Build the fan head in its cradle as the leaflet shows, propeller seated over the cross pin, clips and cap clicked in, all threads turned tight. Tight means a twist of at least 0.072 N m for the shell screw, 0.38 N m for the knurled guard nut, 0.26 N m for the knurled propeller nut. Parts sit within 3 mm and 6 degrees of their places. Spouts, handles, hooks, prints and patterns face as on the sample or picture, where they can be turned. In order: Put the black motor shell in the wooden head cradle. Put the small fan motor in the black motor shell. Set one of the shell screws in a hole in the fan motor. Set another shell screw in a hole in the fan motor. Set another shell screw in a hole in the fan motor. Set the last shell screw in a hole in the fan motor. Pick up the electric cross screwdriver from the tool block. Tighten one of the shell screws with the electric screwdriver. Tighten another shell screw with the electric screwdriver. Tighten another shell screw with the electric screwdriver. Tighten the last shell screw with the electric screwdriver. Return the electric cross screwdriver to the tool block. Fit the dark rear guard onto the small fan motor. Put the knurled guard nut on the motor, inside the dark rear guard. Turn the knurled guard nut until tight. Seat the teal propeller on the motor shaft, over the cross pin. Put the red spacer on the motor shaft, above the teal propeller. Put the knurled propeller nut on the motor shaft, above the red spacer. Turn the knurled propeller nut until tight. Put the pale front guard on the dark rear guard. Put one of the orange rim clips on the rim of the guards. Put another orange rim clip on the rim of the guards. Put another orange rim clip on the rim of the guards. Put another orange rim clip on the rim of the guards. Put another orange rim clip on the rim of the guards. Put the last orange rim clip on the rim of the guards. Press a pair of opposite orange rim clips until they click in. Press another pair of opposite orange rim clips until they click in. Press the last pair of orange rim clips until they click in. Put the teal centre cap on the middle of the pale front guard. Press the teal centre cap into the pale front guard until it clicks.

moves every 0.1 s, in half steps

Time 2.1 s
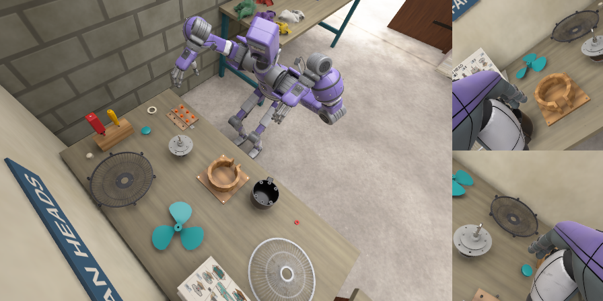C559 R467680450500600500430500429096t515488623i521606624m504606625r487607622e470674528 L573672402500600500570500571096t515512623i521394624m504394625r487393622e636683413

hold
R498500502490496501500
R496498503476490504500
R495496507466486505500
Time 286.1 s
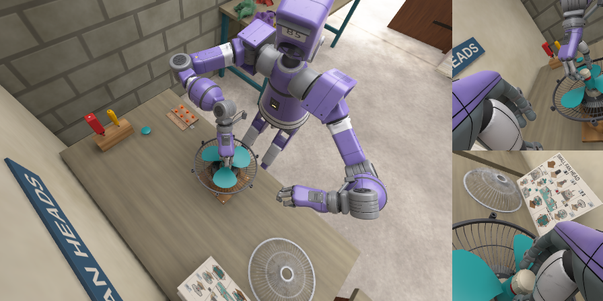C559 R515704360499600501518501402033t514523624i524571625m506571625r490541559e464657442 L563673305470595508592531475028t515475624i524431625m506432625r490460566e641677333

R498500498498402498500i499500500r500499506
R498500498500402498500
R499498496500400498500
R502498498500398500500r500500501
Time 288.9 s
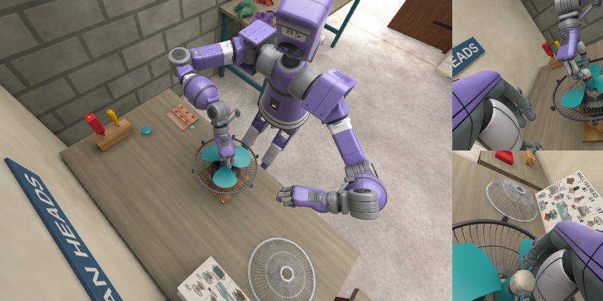C559 R515704360500600501522501402022t514528624i524565625m506564625r490541557e463652442 L563673304470595508592531475028t515475624i524431625m506432625r490460566e641677333

R502500502498604500500
R502500500498606500500r499501499
R502500500500606500500e539520411
R504500499500598502500
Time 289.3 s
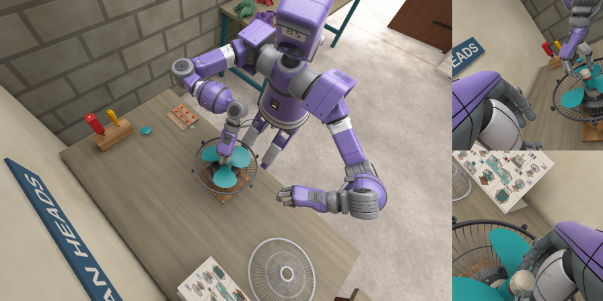C559 R515704360501600500451501413022t514527624i524565625m506564625r489543556e468657430 L563673305470595508592530475028t515475624i524431625m506432625r490460566e641677332

R504500499500564502500
R502500500500526502500
hold
hold
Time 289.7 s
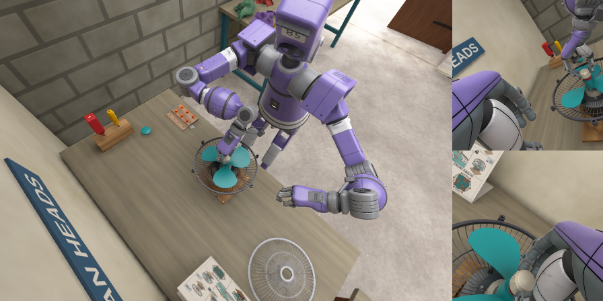C559 R515704360500600500428500430022t514527624i524565625m506564625r489543556e472659423 L563673305470595507592531475028t515475624i524431625m506432625r490460566e641678332

R502500500t504513497i498492498m500494498
Rt504510497i498493498m500495498
Rt502505499i499496499m500498499
R502500500500502500500t499500500i501500500m500499500
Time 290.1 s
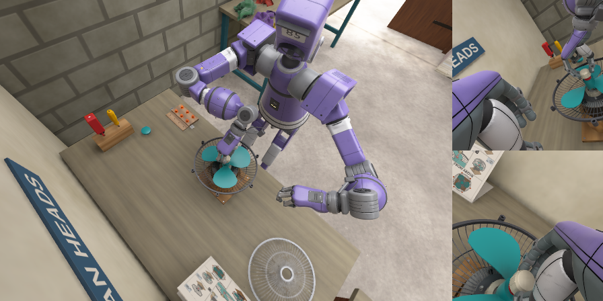C559 R515704360500600500429500430023t515527624i523565625m506564625r489543556e472659422 L563673304470595508592531475028t515475624i524431625m506432625r490460566e641678332

Rt499500500i501501500m500501500
Rt500499500i500501500m500501500
R500500500500476500500t500498500i500502500m500502500
R500502498500438500500t500497500i500502500m500502500e468482555
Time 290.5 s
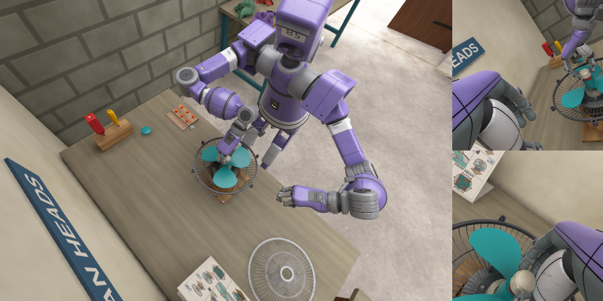C559 R515704360500600500432500427027t514525624i524568625m506567625r489543556e472659423 L563673304470595508592531475028t515475624i524431625m506432625r490460566e641678332

R498500500500408500500t500497500i500503500m500503500
R498500500500396500500m500503500r500500501
R498500500500394498500t501499500m500503500r500498505
R498500498500396498500i500501500r501497506e476472558
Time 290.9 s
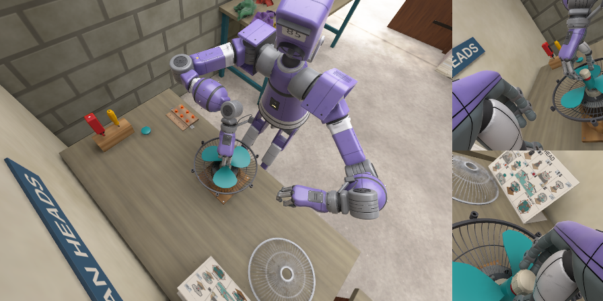C559 R515705360499600501493501400033t514523624i524570625m506570625r489542557e465655438 L563673305470595508592531475028t515475624i524431625m506432625r490460566e641677333

R498498498498398498500r501498507
R498498498498406498500r501499505e494468513
R498498498500412498500r500500504
R500498498500410500500
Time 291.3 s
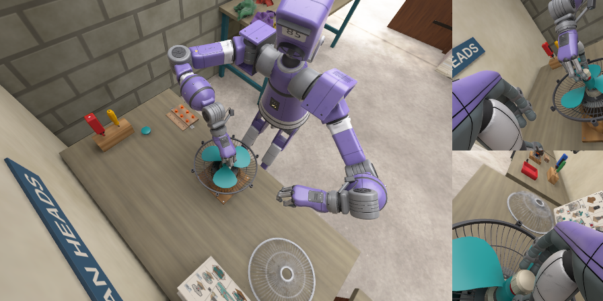C559 R515704360500600500557501418034t514523624i524571625m506571625r490540565e463649442 L563672305470595507592531475028t515475624i524431625m506432625r490460566e641677333

R500500498500408500500
R500500498500404500500
R502500500500398500500
R502500500500394500500
